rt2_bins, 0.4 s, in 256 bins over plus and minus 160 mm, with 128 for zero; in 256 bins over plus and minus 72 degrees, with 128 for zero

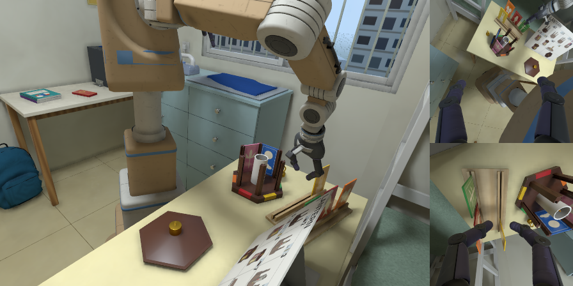R 410 -410 197, 26 21 -94, -24 96 15, 30, tips 0 -24 146, 0 23 147. L 263 99 521, 14 -47 -87, -55 -77 33, 126, tips 0 75 146, 0 -74 147. Base. Camera -94 -896 597, 35 82 -45, 93 -35 7

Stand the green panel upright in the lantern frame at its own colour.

0 119 76 117 120 122 130 194 128 128 128 128 128 128 128 128 128 128 128 128 0 128 128 128 128 128 128 128 128 128
